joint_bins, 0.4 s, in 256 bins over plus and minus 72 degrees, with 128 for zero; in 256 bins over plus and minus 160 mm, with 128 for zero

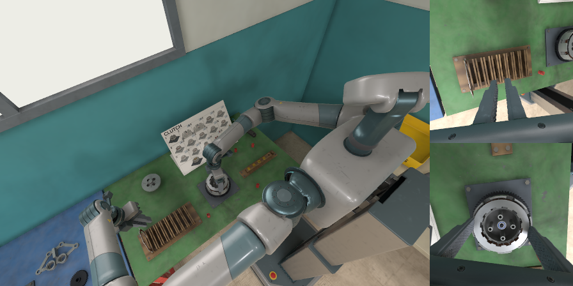R joints 73 -16 -97 83 74 -86 26, 428 247 96, -1 0 -100, -96 26 0, 109. L joints 84 96 -91 96 -73 83 -2, 398 626 219, 0 -30 -96, -1 -96 30, 16. Torso joints 815. Base. Camera -1 473 1065, 53 -30 -80, -57 -82 -8

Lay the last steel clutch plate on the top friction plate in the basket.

128 128 128 128 128 128 128 197 131 128 113 130 108 115 132 31 129 128 128 128
